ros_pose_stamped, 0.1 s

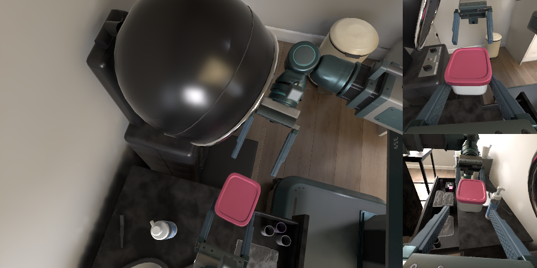R 491 -49 270, 17 91 -37, 98 -18 1, 80. L 512 61 245, -7 -88 -48, -100 8 0, 68. Camera 556 111 796, 12 -34 -93, -96 -27 -2
right_pose: {position: {x: 0.4906, y: -0.0488, z: 0.2699}, orientation: {x: -0.635, y: -0.531, z: -0.433, w: 0.356}}
right_gripper: {position: 0.0800}
left_pose: {position: {x: 0.5122, y: 0.0614, z: 0.2451}, orientation: {x: 0.584, y: -0.630, z: 0.347, w: 0.377}}
left_gripper: {position: 0.0682}

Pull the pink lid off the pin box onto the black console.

right_pose: {position: {x: 0.4946, y: -0.0362, z: 0.2717}, orientation: {x: -0.634, y: -0.529, z: -0.434, w: 0.360}}
left_pose: {position: {x: 0.5121, y: 0.0616, z: 0.2452}, orientation: {x: 0.583, y: -0.629, z: 0.348, w: 0.378}}
left_gripper: {position: 0.0584}
